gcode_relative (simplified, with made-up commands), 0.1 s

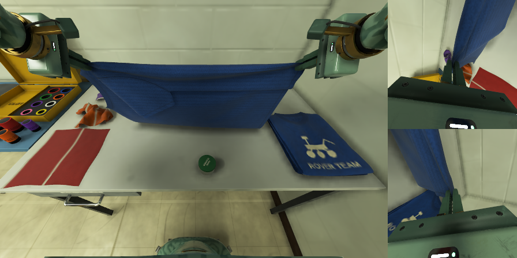R 559 -311 1144, 76 0 -65, 65 0 76, 4. L 559 314 1145, 76 1 -65, -65 -1 -76, 5. Base. Head 0 49. Camera 173 0 1302, 66 0 -75, 0 -100 0

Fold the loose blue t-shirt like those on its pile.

T1 G91 G1 X-5.5 Y-0.2 Z12.7 A0.0 B-1.6 C0.0 S2.0
T2 G91 G1 X-4.9 Y0.0 Z12.7 A0.0 B-1.6 C0.0 S3.5
